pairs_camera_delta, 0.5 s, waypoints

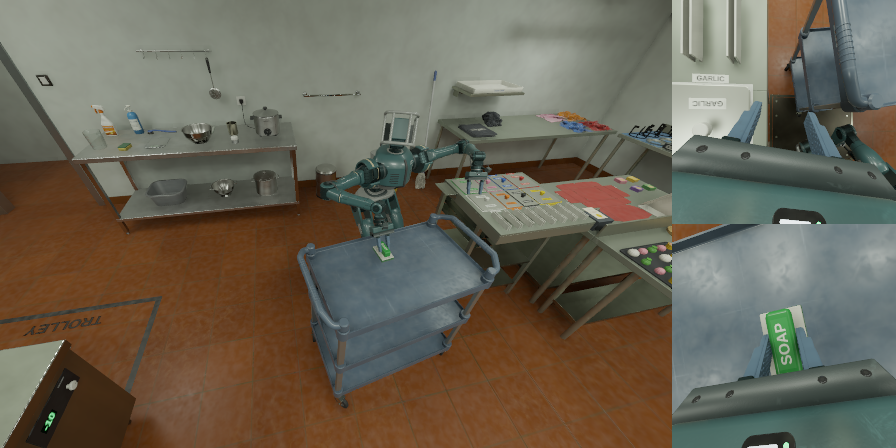R 238 121 1312, 16 97 20, -94 22 -28, 34. L 827 -189 1589, -2 98 18, -100 -1 -3, 61. Base. Camera 1882, 3 -76 -64

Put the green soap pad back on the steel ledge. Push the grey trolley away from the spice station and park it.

R: position x=+72 y=-86 z=-2 rotation rx=+2.6 ry=+10.6 rz=+9.6 grip=-34 | L: position x=+0 y=+0 z=+0 | base forward=+0 left=+0 turn_left=+0.0
